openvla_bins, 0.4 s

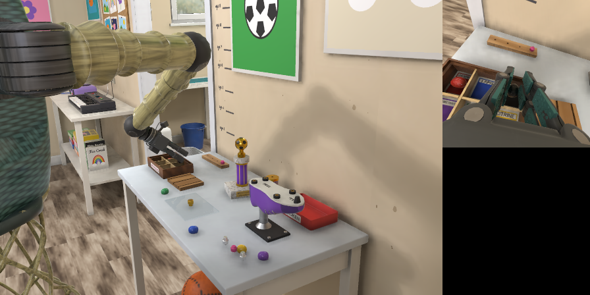R -169 30 1655, 70 49 52, 47 25 -85, 21. Base. Camera 1344, -3 -96 -29

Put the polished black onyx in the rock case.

128 136 131 128 126 128 0 128 128 128
